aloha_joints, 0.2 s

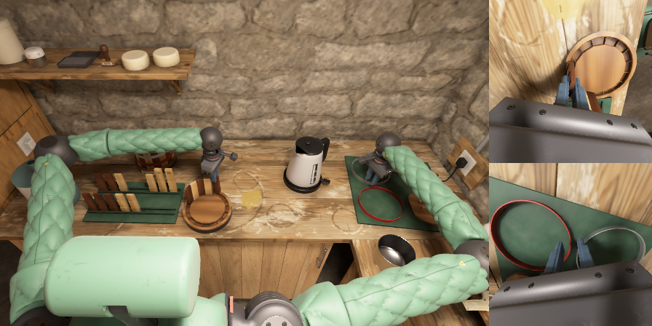R joints 120 82 -123 88 -86 86 -103, 681 -775 982, 0 0 -100, 95 31 0, 26. L joints 101 21 -95 106 99 -86 149, 678 -94 1040, 0 0 -100, -90 43 0, 8. Torso joints 643. Base. Camera -91 -176 1873, 71 -4 -70, -5 -100 0
[1.758, 0.370, -1.665, 1.851, 1.723, -1.496, 2.592, 0.08, 2.096, 1.434, -2.154, 1.541, -1.509, 1.503, -1.804, 0.24, 0.643, 0.000, 0.000, 0.000]

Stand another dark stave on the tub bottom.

[1.755, 0.376, -1.667, 1.863, 1.720, -1.493, 2.598, 0.00, 2.096, 1.434, -2.154, 1.541, -1.510, 1.503, -1.804, 0.24, 0.643, 0.000, 0.000, 0.000]
